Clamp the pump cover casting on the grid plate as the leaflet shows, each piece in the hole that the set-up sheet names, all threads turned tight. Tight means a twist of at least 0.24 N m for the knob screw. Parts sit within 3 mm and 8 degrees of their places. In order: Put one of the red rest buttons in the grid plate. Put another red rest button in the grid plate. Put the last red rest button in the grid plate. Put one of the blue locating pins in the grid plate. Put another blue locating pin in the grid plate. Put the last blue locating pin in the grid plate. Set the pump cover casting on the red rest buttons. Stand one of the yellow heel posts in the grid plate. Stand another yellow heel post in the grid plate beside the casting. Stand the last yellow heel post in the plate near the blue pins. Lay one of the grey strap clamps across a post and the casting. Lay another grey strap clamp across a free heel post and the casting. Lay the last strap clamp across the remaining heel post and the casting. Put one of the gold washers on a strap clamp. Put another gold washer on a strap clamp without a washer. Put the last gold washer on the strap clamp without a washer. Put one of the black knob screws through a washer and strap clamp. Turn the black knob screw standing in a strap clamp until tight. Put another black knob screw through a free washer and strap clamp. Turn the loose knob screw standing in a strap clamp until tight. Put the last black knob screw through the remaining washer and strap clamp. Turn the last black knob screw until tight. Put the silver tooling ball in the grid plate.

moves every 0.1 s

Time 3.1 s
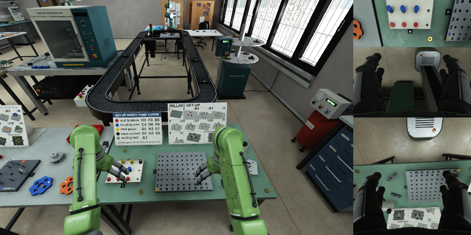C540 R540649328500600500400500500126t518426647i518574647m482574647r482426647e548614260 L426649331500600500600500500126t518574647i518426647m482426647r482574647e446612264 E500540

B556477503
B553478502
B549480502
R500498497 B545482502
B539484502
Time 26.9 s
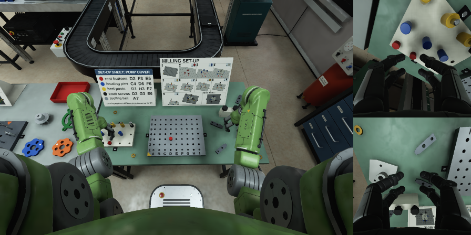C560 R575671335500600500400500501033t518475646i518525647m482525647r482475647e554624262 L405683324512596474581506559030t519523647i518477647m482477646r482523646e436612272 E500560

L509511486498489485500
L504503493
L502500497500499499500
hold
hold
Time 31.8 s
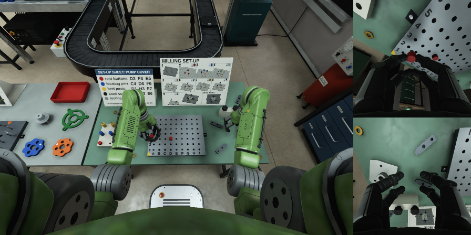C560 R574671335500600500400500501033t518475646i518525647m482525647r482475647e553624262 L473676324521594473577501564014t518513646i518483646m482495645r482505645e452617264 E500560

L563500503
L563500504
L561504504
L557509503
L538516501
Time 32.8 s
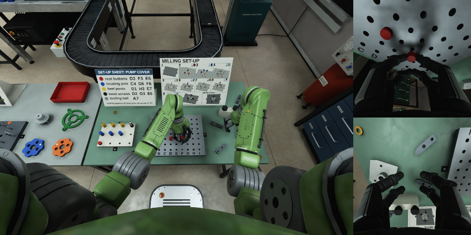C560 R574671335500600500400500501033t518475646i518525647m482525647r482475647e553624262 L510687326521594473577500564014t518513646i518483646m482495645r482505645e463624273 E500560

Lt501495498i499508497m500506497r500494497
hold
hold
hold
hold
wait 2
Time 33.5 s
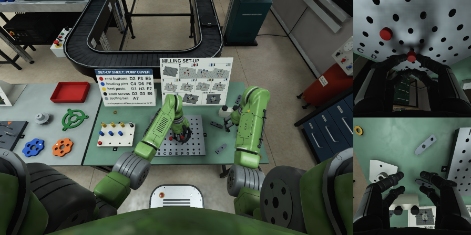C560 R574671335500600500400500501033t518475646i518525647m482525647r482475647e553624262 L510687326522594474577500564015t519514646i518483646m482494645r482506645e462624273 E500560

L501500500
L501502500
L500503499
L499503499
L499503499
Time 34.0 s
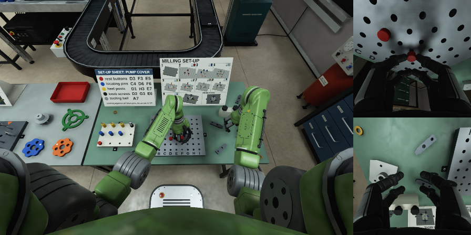C560 R574671335500600500400500501033t518475646i518525647m482525647r482475647e553624262 L510689326522594474577500564015t519514646i518483646m482494645r482506645e463625273 E500560

L499502499
hold
hold
hold
hold
hold
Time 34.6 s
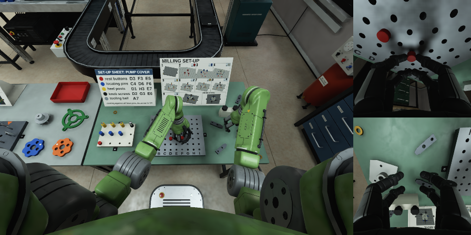C560 R574671335500600500400500501033t518475646i518525647m482525647r482475647e553624262 L510689326522594474577500564015t519514646i518483646m482494645r482506645e463625273 E500560

L499502499
L499504499
L500505499
L500505499
hold
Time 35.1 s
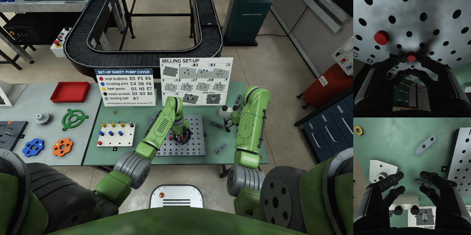C560 R574671335500600500400500501033t518475646i518525647m482525647r482475647e553624262 L510692326522594474577500564015t519513646i518482646m482494645r482506645e463625274 E500560

L499501499
Lt499493497i501511496m500509496r500491496
Lt499494498i501510497m500508497r500492497
Lt500495498i501508497m500507497r500493497
Lt500498499i500503499m500502499r500498499
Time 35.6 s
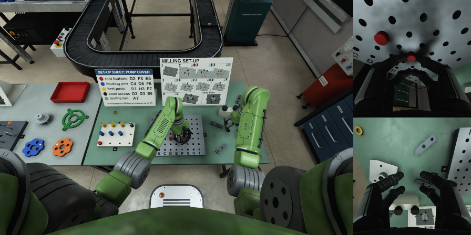C560 R574671335500600500400500501033t518475646i518525647m482525647r482475647e553624262 L510692327522594474577500564015t518513646i518482646m482494646r482506645e463625274 E500560

Lt501501500i500499500m500499500r500501500
Lt501502500i500499500m500499500r500501500
Lt500502500i500498500m500498500r500502500
Lt500503500i500497500m500498500r500502500
Lt500507500i500493500m500492500r500508500
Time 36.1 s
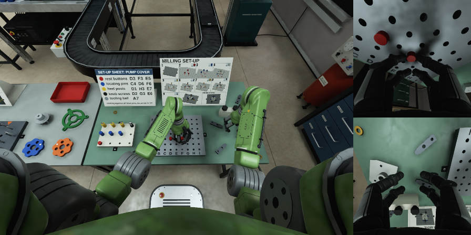C560 R574671335500600500400500501033t518475646i518525647m482525647r482475647e553624262 L510692326522594474577500564019t519516646i518480646m482491646r482509646e463625274 E500560

Lt500511501i500489501m500486501r500514501
Lt500512501i500488501m500487501r500513501
L499499499t500510501i500489501m500490501
L499497499t500507501i500491501r500504500
Re500501501 L499487499t500501500i500498501r500502500e500492500
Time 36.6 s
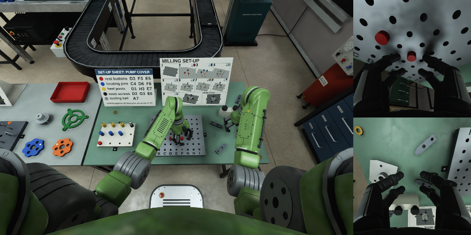C560 R574672335500600500400500501033t518475646i518525647m482525647r482475647e553624262 L510691326522594474577500564047t519530647i518467647m482477647r482522647e463625274 E500560

L495476499t500496500i500504500
L478474498t500495500
L459479496t500495500i500506500
L446487495i500505500
L440495495t500499500i500505500
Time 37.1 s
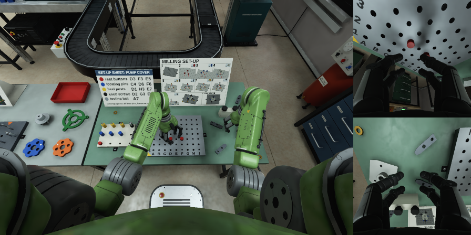C560 R574672335500600500400500501033t518475646i518525647m482525647r482475647e553625262 L492681325523594474577499564034t519523647i518474647m482476647r482523647e457622268 E500560

L438500496
L438500496
L439501496
L439501495
L438500495
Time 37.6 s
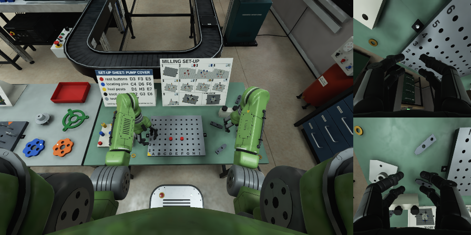C560 R574672335500600500400500501033t518475646i518525647m482525647r482475647e553625262 L460681324523594474577499564031t519524647i518476647m482476647r482523647e449619263 E500560

L438500495
L438500496
L438500496
L438500496
L438500495
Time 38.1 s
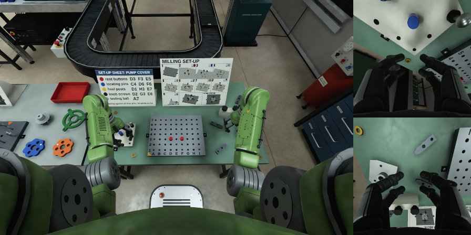C560 R574672335500600500400500501033t518475646i518525647m482525647r482475647e553625262 L427681323523594474577499564031t519524647i518476647m482476647r482523647e442615267 E500560

L438499495
L438500495
L439503496
L443507496
L461516497
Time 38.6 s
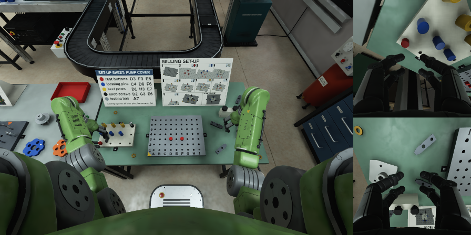C560 R575672335500600500400500501033t518475646i518525647m482525647r482475647e554625262 L397684321523594474577499564031t519524647i518476647m482476647r482523647e429612275 E500560

L481523498
L494523499
L499516499
L500508499
hold
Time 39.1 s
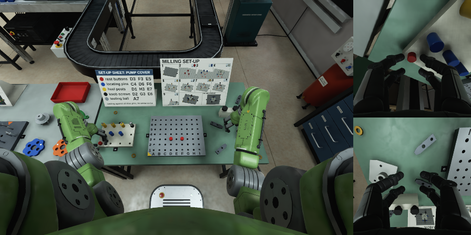C560 R575672335500600500400500501033t518475646i518525647m482525647r482475647e553625262 L394692321522594474577500564031t518523647i518476647m482476647r482523647e425615278 E500560

hold
hold
L501501498t500497500i500503500m500504500r500497500
L501501497500499500500t500495500i500505500m500506500r500495500
Li500505500r500495500
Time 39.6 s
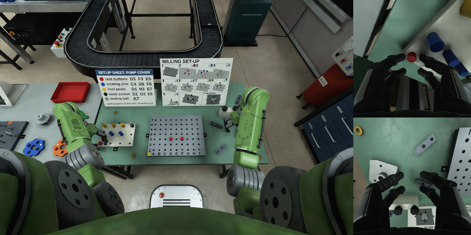C560 R575672335500600500400500501033t518475646i518525647m482525647r482475647e554625262 L394692321522594474577499564026t518521647i518478647m482480647r482520647e426616277 E500560

Lt500495500i500505500m500506500r500495500
Lt500495500i500505500m500506500r500495500
Lt500495500i500506500m500506500r500495500
Lt500495500m500506500r500495500
Lt500500499i500507500m500506500r500495500
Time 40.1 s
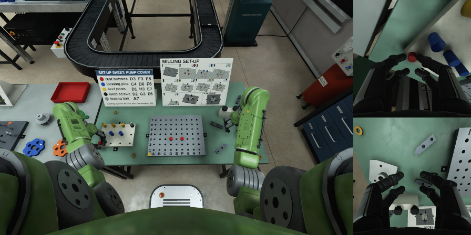C560 R575672335500600500400500501033t518475646i518525647m482525647r482475647e554625262 L394692321522594474576500564020t518516647i518480648m482488647r482513647e426616277 E500560

Lt500501499i500508499m500506499r500495500
Lm500506500r500495500
Li500509499m500505500r500495500
Lr500495500
Lt500500501r500495499
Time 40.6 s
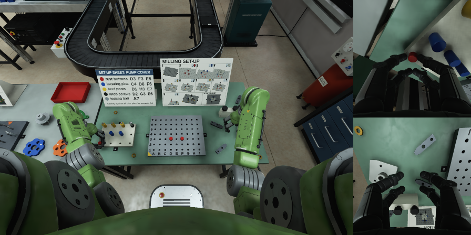C560 R575672335500600500400500501033t518475646i518525647m482525647r482475647e554625263 L393692321521594474576500565020t518518646i518482648m482494648r482508647e426616277 E500560

Lt500500501i500510498m500502499r500496499
Lt501500500
Lt500500499
Li500510498
hold
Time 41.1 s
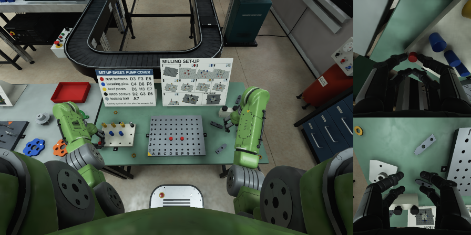C560 R575672335500600500400500501033t518475646i518525647m482525647r482475647e554625263 L393692321521594474576501565020t519518647i518482649m482494647r482507647e426616277 E500560

Li500510498
L504502499i500511498
hold
L504499499i500512497
L504488499
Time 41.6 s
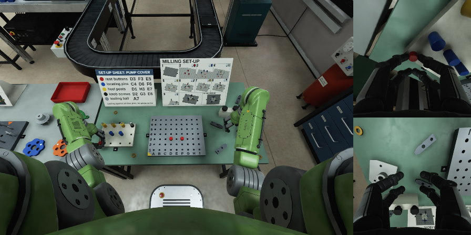C560 R575672335500600500400500501033t518475646i518525647m482525647r482475647e554625263 L394691320522594474576500565016t518519646i518486649m482494647r482507647e426616277 E500560

L506475500i500506498m500503499
L522469503t500494498i500512494m500510495r500490495
L541472507t500493498i500510495m500512494r500489495
L556482510t500493498i500509496m500513494r500488495
L562492512t500499502i500499503m500501500r500498500
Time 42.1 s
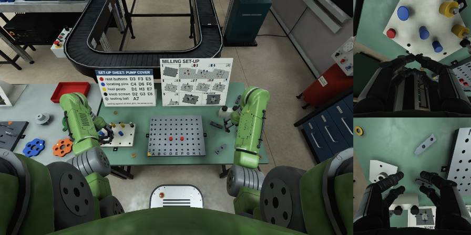C560 R575672335500600500400500501033t518475646i518525647m482525647r482475647e553625262 L412679324521594474577500564000t518513645i518499643m482495647r482506647e434612273 E500560

L565498513t500499502
L565499513t500498502
L564498513t500495500
L565498513500500499500t500495500
L565498512t500494500
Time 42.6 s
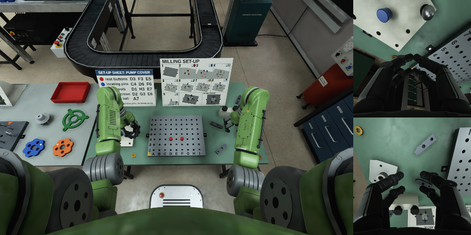C560 R575672335500600500400500501033t518475646i518525647m482525647r482475647e553625262 L442679330521594474577501564000t518509647i518495647m482493648r482507648e445615271 E500560

L565498512t500498499i500503498m500505498r500495498
L565498513t500496498i500507497m500508497r500492497e516504511
L565498513t500496498i500507497e517502515
L565498513
L564498513
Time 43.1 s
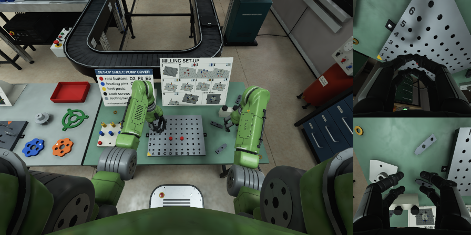C560 R574671335500600500400500501033t518475646i518525647m482525647r482475647e553624262 L480677338521594473577501564000t518508647i518496647m482494648r482506647e454617277 E500560

L563500513
L559504511t500496498m500507497r500493497
L542514507
L522522504i500505498m500506497
L508521501t500497498r500494497
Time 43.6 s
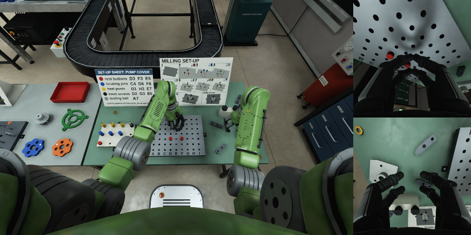C560 R574671335500600500400500501033t518475646i518525647m482525647r482475647e553624262 L501683342521594473577501564000t518508647i518496647m482494648r482506647e463619285 E500560

L501514499
L499508499
Lm500506497
hold
Lm500505497r500495497
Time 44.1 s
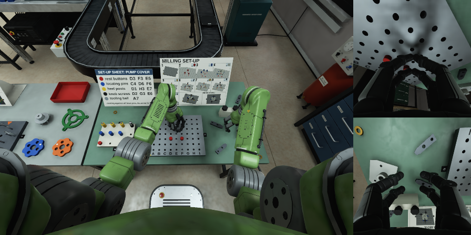C560 R574671335500600500400500501033t518475646i518525647m482525647r482475647e553624262 L502687342522594474577500564000t518508646i518496647m482494647r482506647e463620286 E500560

hold
Li500504497
hold
Li500504498
Lt500497499
hold
Li500504498r500496498
Lm500504498
hold
L499497499t500498498
L498487498t500503499i500498499m500498499r500502499
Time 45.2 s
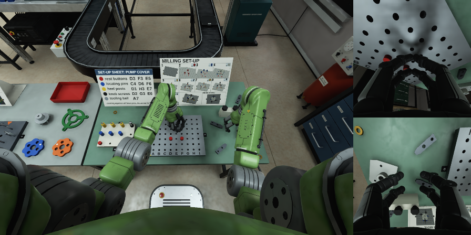C560 R574671335500600500400500501033t518475646i518525647m482525647r482475647e553624262 L502686342522594474577500564000t518508646i518495646m482494646r482506646e463620285 E500560

L493477497t500511500i500487500m500487500r500513500
L476473494t500516501i500480501m500481501r500519501
L458477491m500483501r500517501
L446489488
L440500487t500502500m500496500r500504500
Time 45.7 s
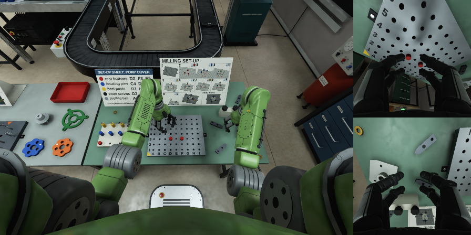C560 R574671335500600500400500501033t518475646i518525647m482525647r482475647e553624262 L483677338523594475576499565032t518525647i518476647m482475647r482525647e456618279 E500560

L438505486i500499500m500499500r500501500
L438506486m500501500r500499500
L439506486t500499500
L439506486
L438506486
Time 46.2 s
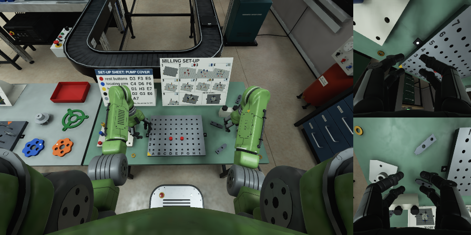C560 R574671335500600500400500501033t518475646i518525647m482525647r482475647e553624262 L451679332523594474576499565032t518524647i518476647m482476647r482524647e447617272 E500560

L438506486i500501500m500501500r500499500
L438506486
L438506487
L439506486
L438506486
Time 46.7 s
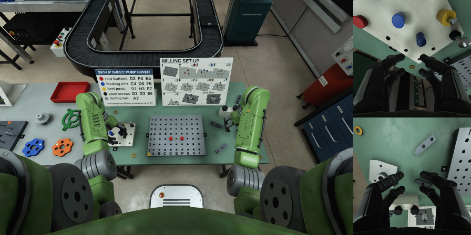C560 R575671335500600500400500501033t518475646i518525647m482525647r482475647e554624262 L419683325523594474576499565031t518524647i518476647m482476647r482524647e438615272 E500560

L440506486
L443505487
L452504489
L465502492
L481501495
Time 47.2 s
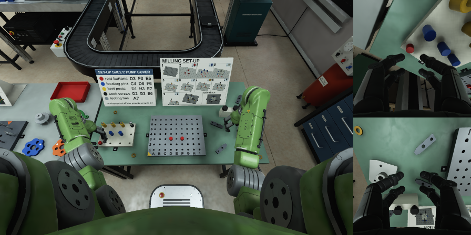C560 R575671335500600500400500501033t518475646i518525647m482525647r482475647e554624262 L395685321523594474576499564031t518524647i518477647m482476647r482524647e427613276 E500560

L494500498500500501500
hold
L501499499
hold
hold
hold
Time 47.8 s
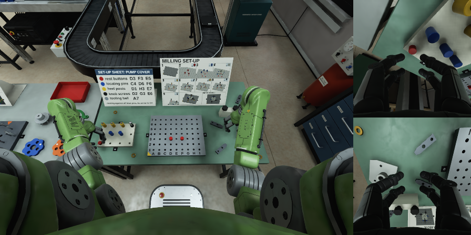C560 R575671335500600500400500501033t518475646i518525647m482525647r482475647e554624262 L394685320522594474576500564031t518524647i518477647m482476647r482524647e426612277 E500560

hold
L501499499
L502499500
hold
L501499499
hold
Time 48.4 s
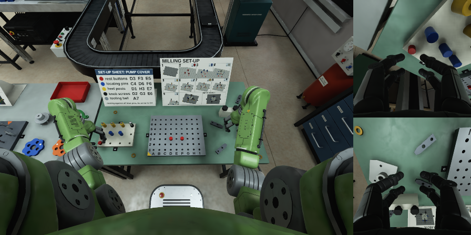C560 R575671335500600500400500501033t518475646i518525647m482525647r482475647e554624262 L394685320522594474576500564031t518524647i518477647m482476647r482524647e427612277 E500560

hold
L501507498
L501513498
L501515498
L501513499
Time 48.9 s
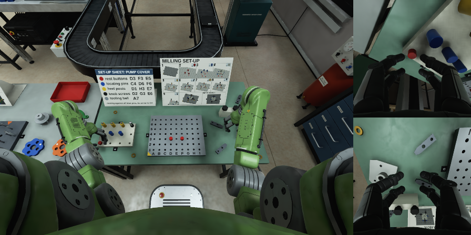C560 R575671335500600500400500501033t518475646i518525647m482525647r482475647e554624262 L394690320522594474576500565031t518524647i518477647m482476647r482524647e426615277 E500560

L501508499
hold
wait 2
Lt500497500i500503500m500503500r500497500
Lt500495500i500505500m500505500r500495500
Lt500495500m500505500
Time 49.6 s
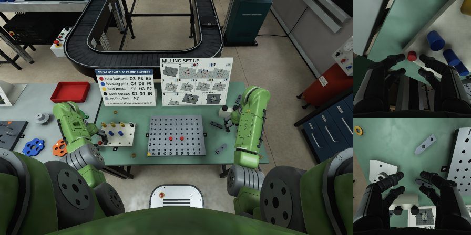C560 R575671335500600500400500501033t518475646i518525647m482525647r482475647e554624263 L394691320522594474576500564027t518521647i518478647m482478647r482522647e426616277 E500560

Lt500495500i500505500m500505500r500495500
Lt500495500i500505500m500505500r500495500
Lt500495500i500505500m500505500r500495500
Lt500495500i500505500m500505500r500495500
Lt500500499i500499500m500505500r500495500
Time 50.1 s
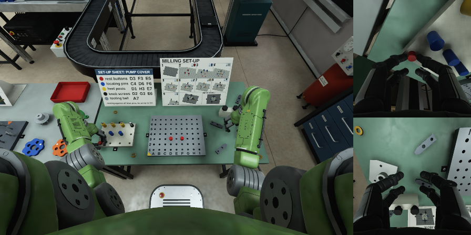C560 R575671335500600500400500501033t518475646i518525647m482525647r482475647e554624262 L394691320522594474576500564017t518516647i518483647m482486647r482515647e426616277 E500560

Lm500506500r500495500
Lm500506500r500495500
Lm500506500r500495500
Lt500501501m500506500r500495500
Li500501500m500502499r500499499
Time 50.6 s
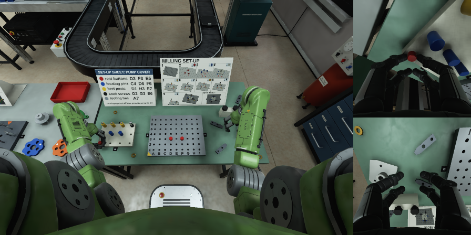C560 R575671335500600500400500501033t518475646i518525647m482525647r482475647e554624262 L394692320522594474576500564018t518517646i518482646m482493647r482508647e426616277 E500560

Lt500495499i500508498m500508496r500493497
Lt500490496i500515494m500514492r500486492
Lt500487494i500520492m500518490r500481490
L501498499t500490495i500515493m500515492r500485492
L501488499t500494498i500510497m500510496r500490496
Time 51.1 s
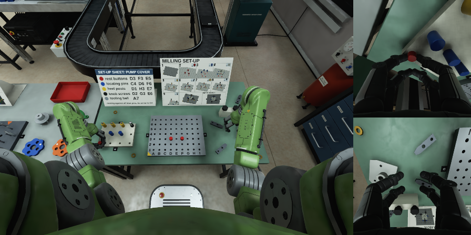C560 R575671335500600500400500501033t518475646i518525647m482525647r482475647e554624262 L394691320522594474576500564014t518515646i518484646m482495645r482506645e426616277 E500560

L502474499t500495499i500508498m500508497r500492497
L510460501i500509497m500509496
L521454503t500492497i500511496m500511495r500489495
L538465507t500491496i500513495m500513494r500487494
L552481510t500489496i500515494m500515493r500485493
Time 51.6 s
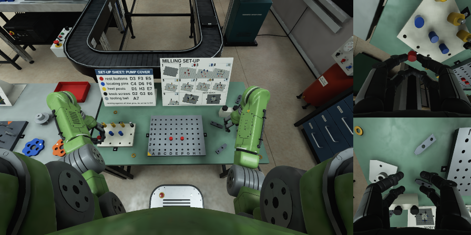C560 R575671335500600500400500501033t518475646i518525647m482525647r482475647e554624262 L403674322522594475576500564015t518515646i518484646m482495646r482506646e432608274 E500560

L559493512t500489495i500517493m500517491r500483492
L561500512t500487495i500519492m500518490r500481491
L561503512
L561503512t500488495
L561502512
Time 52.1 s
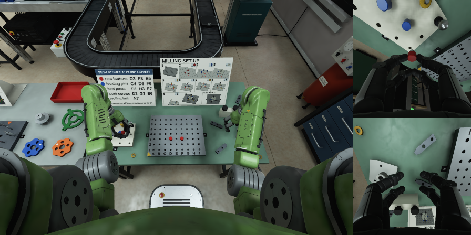C560 R574671335500600500400500501033t518475646i518525647m482525647r482475647e553624262 L435673329521594474577501564014t518514646i518485646m482495646r482506646e443611271 E500560

L561503511e515506503
Re500499501 L561502511e514507506
L561502512
L561502513
L561502512
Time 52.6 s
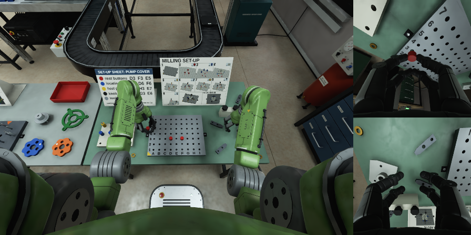C560 R574671335500600500400500501033t518475646i518525647m482525647r482475647e553624262 L463674334521594473577501564014t518514646i518485646m482495646r482506646e451615275 E500560

L561502512
L560503512
L559506511
L553511510
L536518507
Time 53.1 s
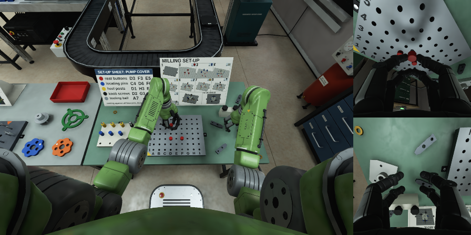C560 R574671335500600500400500501033t518475646i518525647m482525647r482475647e553624262 L497678341521594473577501564014t518515646i518485646m482495646r482506646e461618284 E500560

L517522503
R499499499 L505519500
L500513499
L498507499
Lt500492497i500513495m500513494r500488494
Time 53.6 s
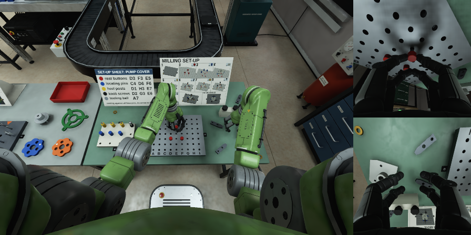C560 R574671335500600500400500501033t518475646i518525647m482525647r482475647e553624262 L502686342522594473577500564014t518515646i518485646m482495646r482506646e463621285 E500560

Lt500496498i500508497m500508496r500493496
hold
Lt500495498
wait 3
L499499498
hold
